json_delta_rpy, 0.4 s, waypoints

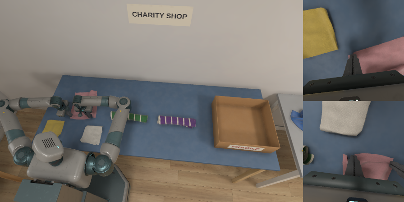R 512 57 845, 5 -1 -100, -6 100 -1, 2. L 505 221 844, 10 1 -99, 99 -3 10, 2. Base. Camera -157 -568 2245, 53 7 -85, 11 -99 -2

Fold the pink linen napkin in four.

{"right": {"position": {"x": 0.5, "y": 0.4, "z": 0.1}, "grip": 0.23}, "left": {"position": {"x": -0.1, "y": -0.2, "z": 0.1}, "grip": 0.04}, "base": {"forward": -0.1, "left": 0.2, "turn_left": 0.0}}
